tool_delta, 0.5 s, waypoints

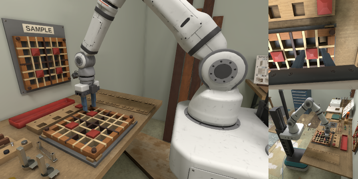R -216 295 625, 0 100 0, 47 0 88, 46. Base. Camera 361, 0 31 95, 100 -1 0

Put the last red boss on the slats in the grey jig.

R618540499500500500506 B500500500
